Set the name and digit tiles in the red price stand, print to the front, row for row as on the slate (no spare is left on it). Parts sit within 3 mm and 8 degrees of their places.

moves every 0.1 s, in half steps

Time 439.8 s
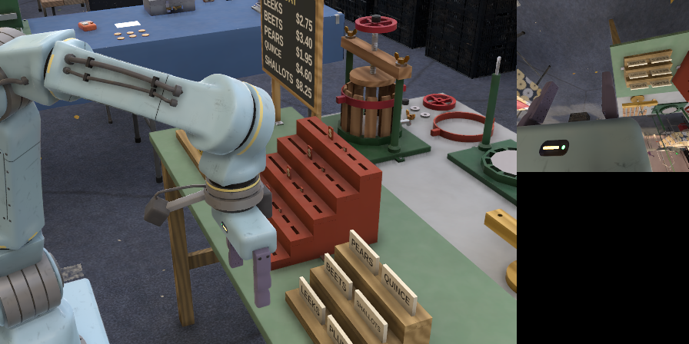C528 R491621411500600500460500591072e416566443

R500500500500500500460
R498502511500496500460
R491502529500492500460
R498512543500484500460
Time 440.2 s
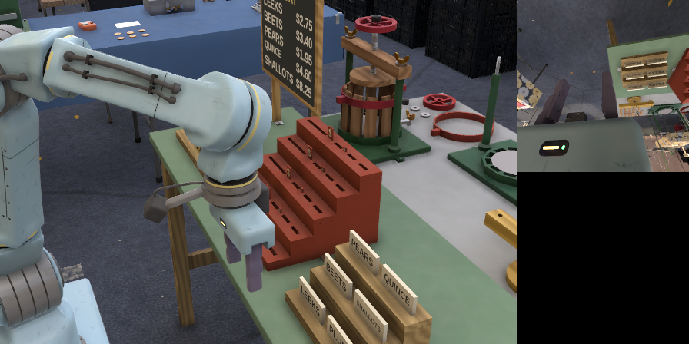C528 R490621415500600500456500590045e415565445

R514526546500474500468
R530540545500466500500
R535544545500464500500
R536544543500464500500
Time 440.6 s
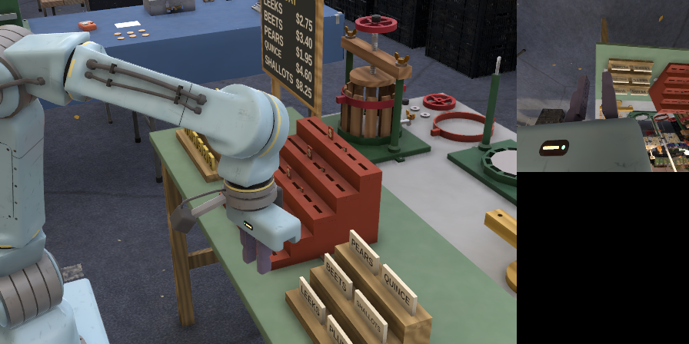C528 R496630426500600500435500576020e417566446

R538546542500464500500
R540544541500464500500
R538544542500464500500
R537544540499466498500
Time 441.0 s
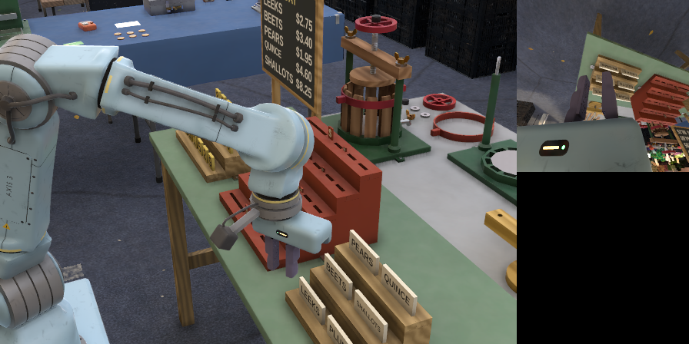C528 R504638434499600500418499558020e424568442

R538546542499464498500
R538546542500464500500
R538546542500466500500
R540546541500466500500
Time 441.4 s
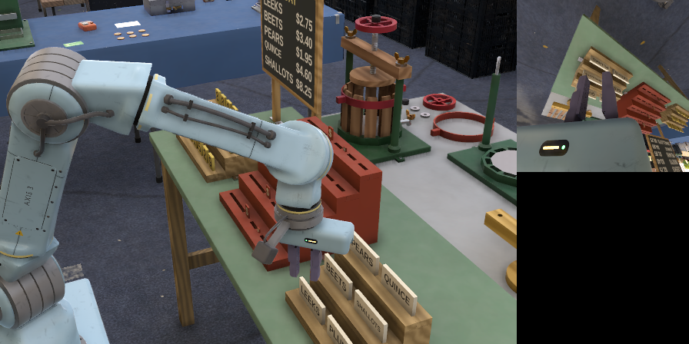C528 R513650444500600500405500531020e434572439

R540546543500464500500e550526481
R541548545500464500500
R543550545500464500500
R549556549499464498500
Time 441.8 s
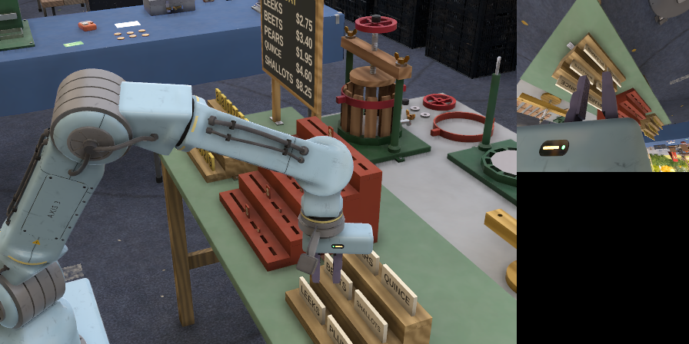C528 R521659453499600500400499507020e446579437

R552560552501466497500
R552562554502466499500
R557564554500468500500
R559566556500470500500
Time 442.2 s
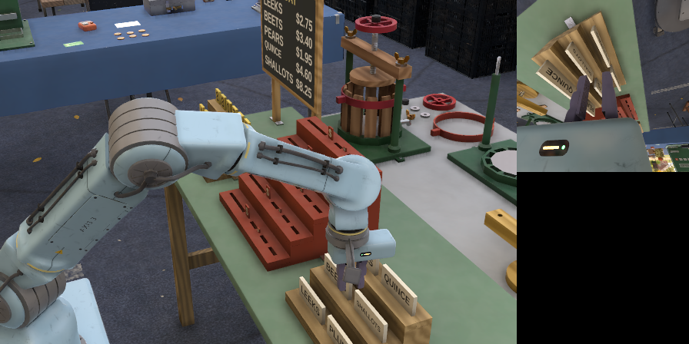C528 R534675466500600500402500479020e462589438

R557566554499472498500
R550560548499478498500
R538552538500484500500
R524538521500490500500
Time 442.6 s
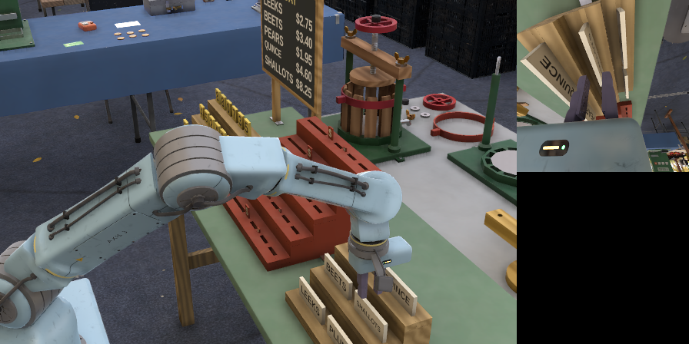C528 R543686475500600500407500464020e475602443

R509522508
R501508502
hold
hold
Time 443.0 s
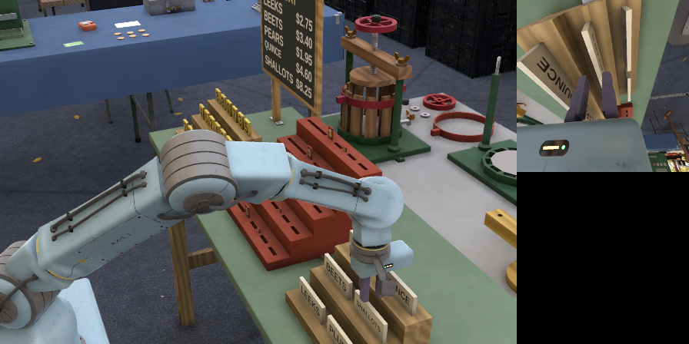C528 R544689476500600500407500463020e477604444

hold
R500502500
R502512499
R503522501
R503530503
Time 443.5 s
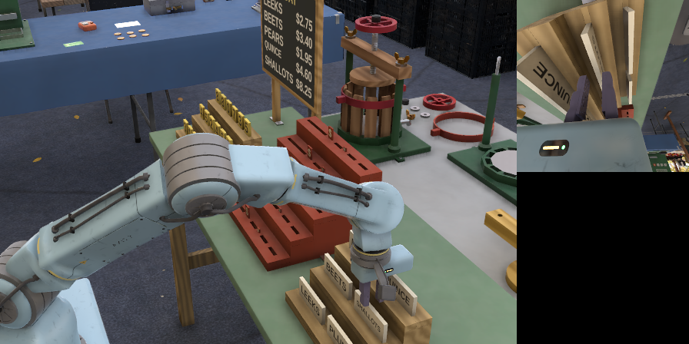C528 R544692477500600500407500463020e478605444

R503532503
R506528500
R506520500
R504510501
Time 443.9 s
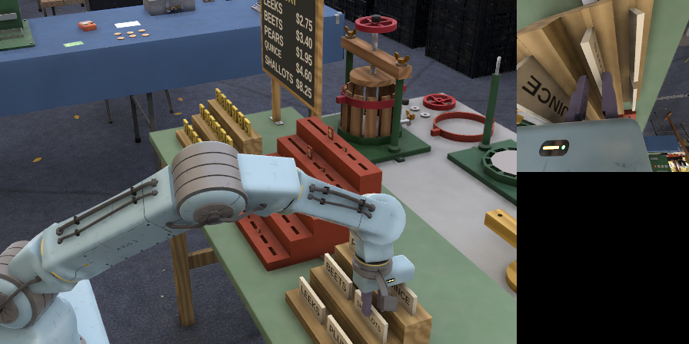C528 R546698477500600500407500463020e480609444

hold
hold
R500500500500500500480
hold
hold
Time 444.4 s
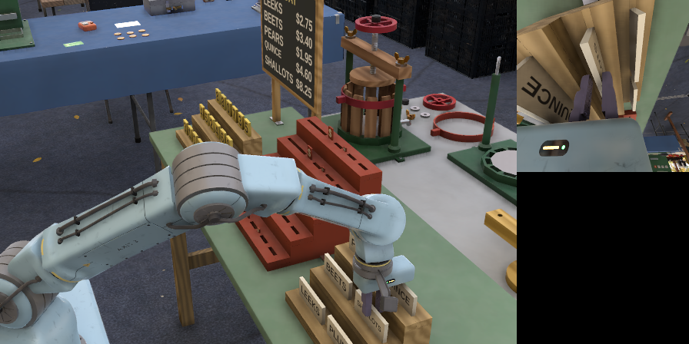C528 R546698477500600500407500463010e480609444

hold
hold
hold
hold
hold
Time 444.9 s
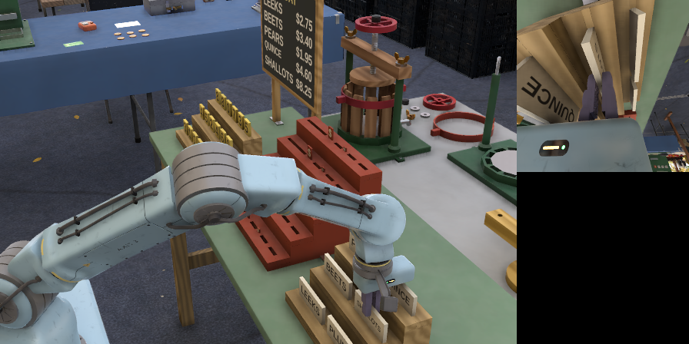C528 R546698477500600500407500463006e480609445

R500496500
R500482500e500488494
R500464500e500470494
R500454500e499458498
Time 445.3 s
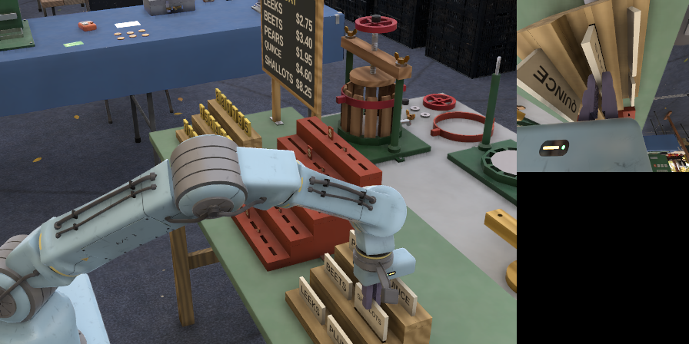C528 R546692477500600500407500463006e480606444

R500452500e498454501
R500454500e498456501
R500462500e502462499
R500480500e504474499
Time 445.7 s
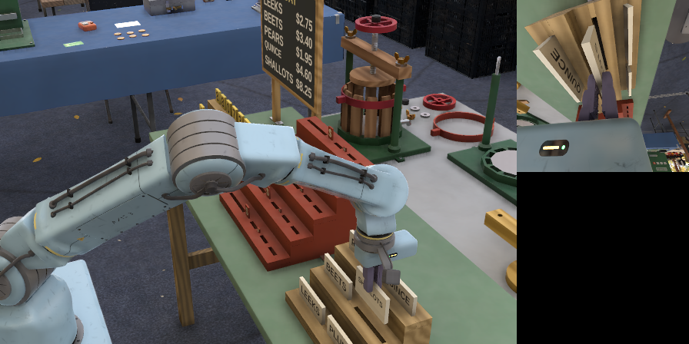C528 R546683477500600500407500463006e480596444

hold
hold
hold
hold
R496496499
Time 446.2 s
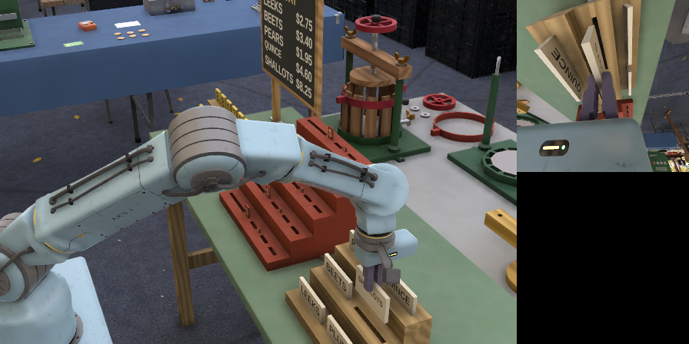C528 R546683477500600500407500463006e480595444

R481484494
R466472486
R458466483
R461468484
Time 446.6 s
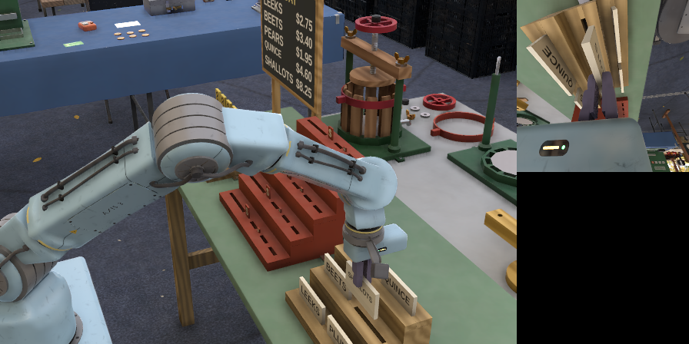C528 R539678474500600500407500463006e475588441

R476480491
hold
hold
R500500500
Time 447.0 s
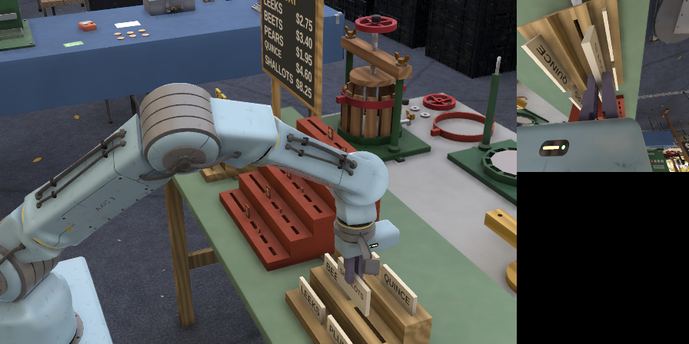C528 R536676473500600500407500463006e472585440

hold
B500502506
B500504518
B500507531
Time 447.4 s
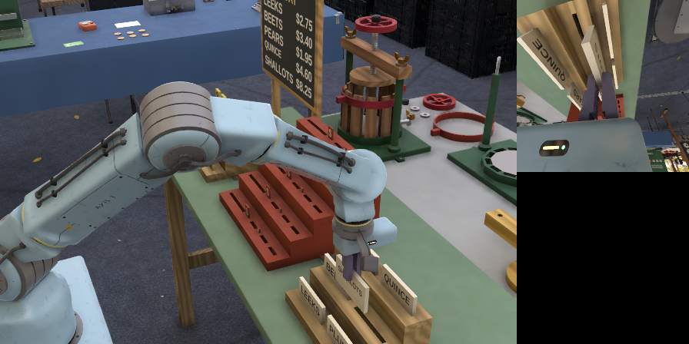C528 R536676477500600500408500461006e472585443

B501510542
B501512553
B501514562
B503516568
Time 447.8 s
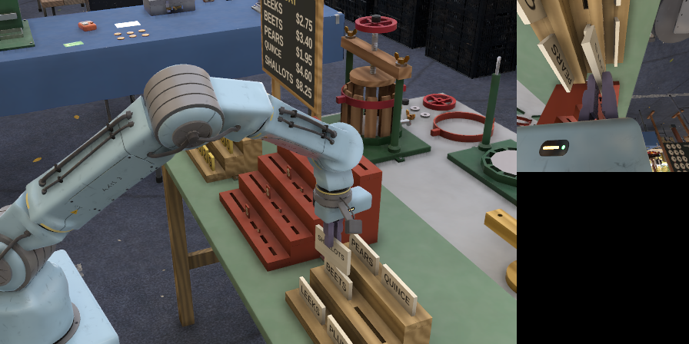C528 R530676501500600500414500449006e471585461

B504517573
B504516575
B505515576
B506515574
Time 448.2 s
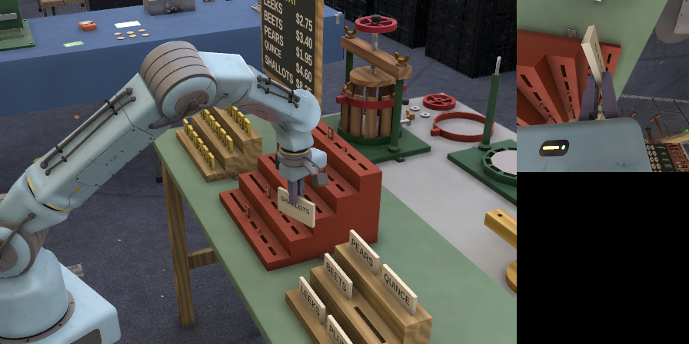C528 R512676544500600500429500429006e466585489

B506513569
B506511564
B505509556
B503505547
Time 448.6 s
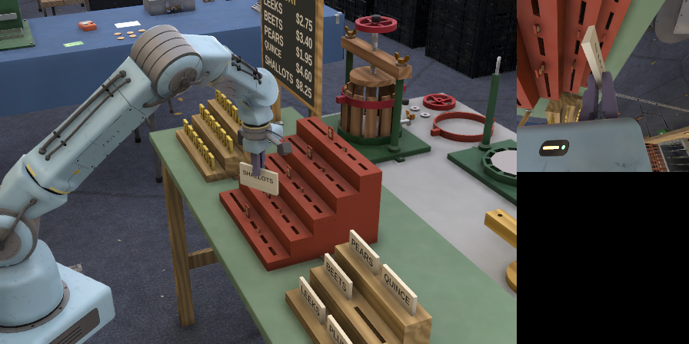C528 R492676574500600500444500417006e458585511

B501501536
B500500523
B500500510
hold
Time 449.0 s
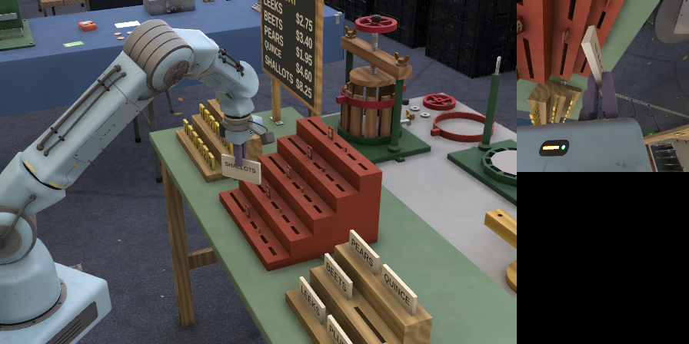C528 R484676583500600500451500413006e455585518

hold
hold
hold
R480500505500504500500
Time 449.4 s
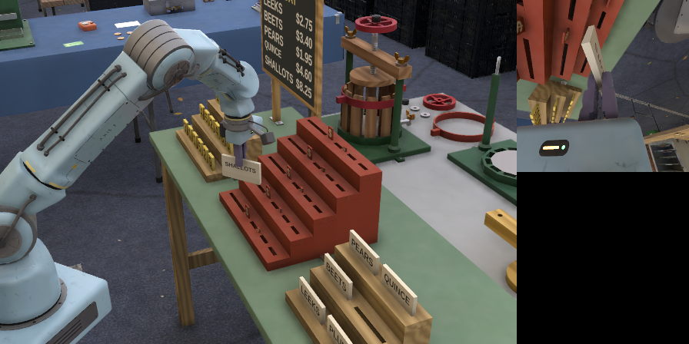C528 R484676583500600500451500413006e455585517

R460502512500512500500
R450514526500522500500
R452532533500530500500
R463544540500536500500
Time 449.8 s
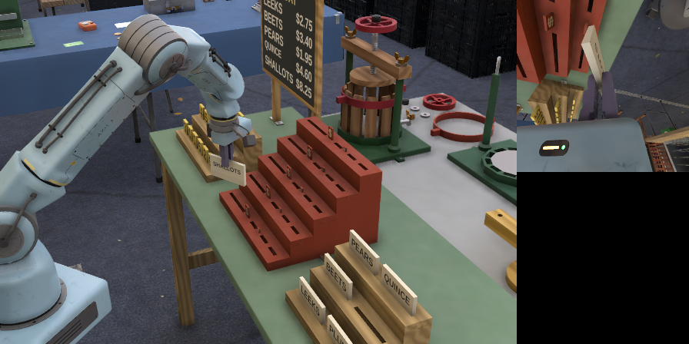C528 R474679588500600500438500422006e451584523

R476548542500538500500
R491550541500538500500
R500550542502536499500
R513548544502536499500
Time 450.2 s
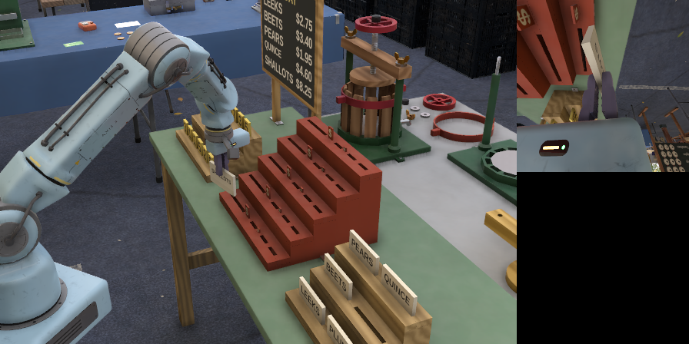C528 R471690597500600500418500442006e451591533

R529546547502536499500
R539544539500528500500
R541540528500518500500
R529528516500510500500
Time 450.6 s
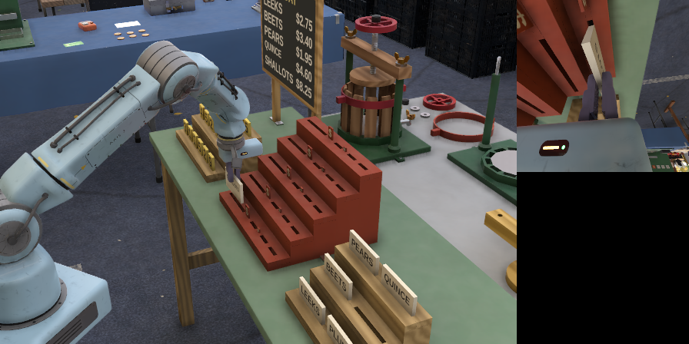C528 R478700606499600500408499461006e454603542

R510516505
R500506500
hold
R500500500
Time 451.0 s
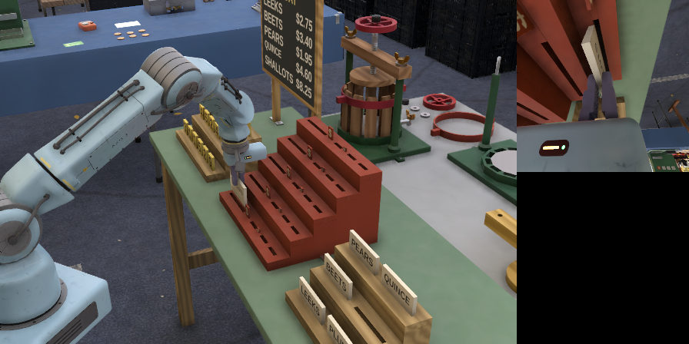C528 R480702606499600500407500462006e455606543

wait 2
R497504499
R495508498499500498500
R494510496
R497510497
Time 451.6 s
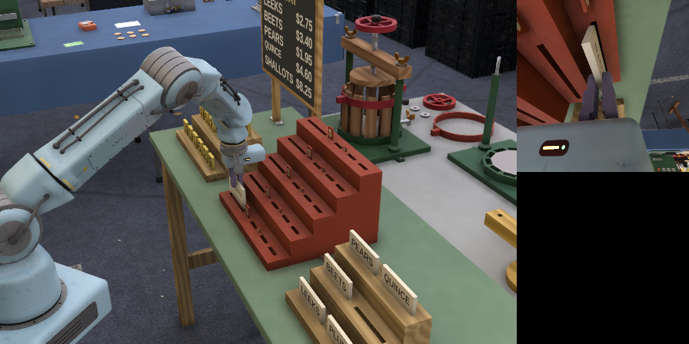C528 R479704606500600500407500462006e454606543

R499510498
R499512498
R500510500
R500510500
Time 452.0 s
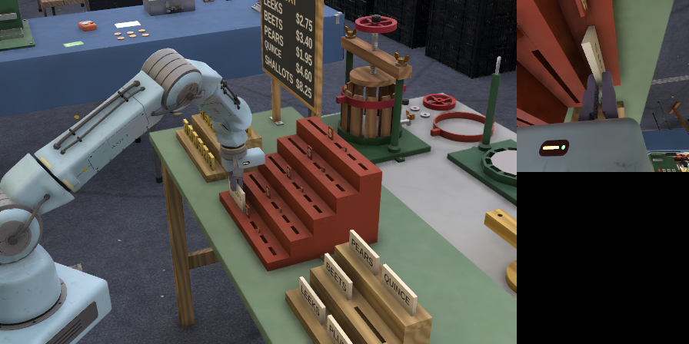C528 R479706606500600500407500462006e455607543

R500512500
R500512500
R500510500
hold
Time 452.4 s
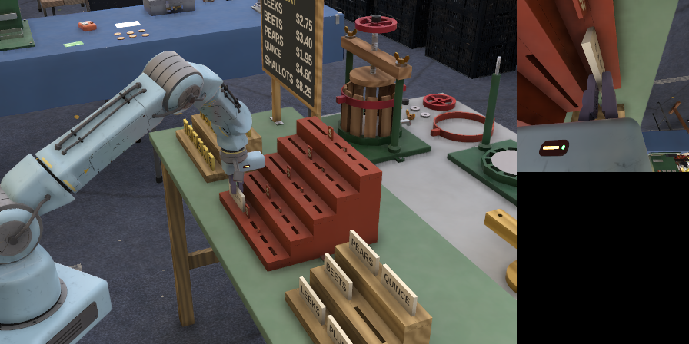C528 R479708606500600500407500462006e455608544

hold
R500500500500500500510
R500500500500500500507
hold
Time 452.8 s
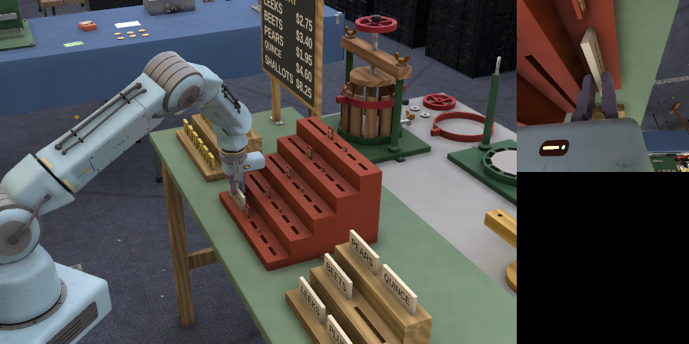C528 R479709606500600500407500462016e455608544

hold
hold
hold
R497482499
R496462495
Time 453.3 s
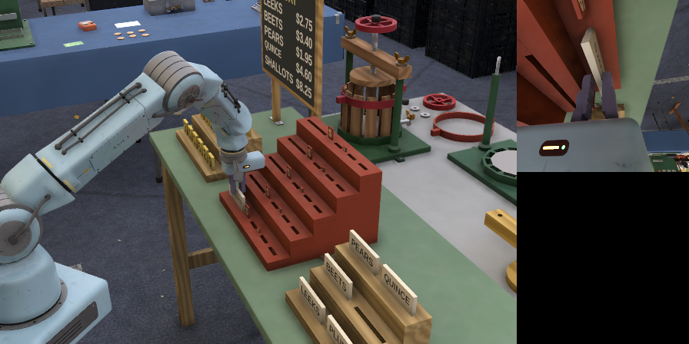C528 R479707605500600500407500462013e455607544

R502452480e499466473
R515454463e507464459
R534466438
R548476418500500500507
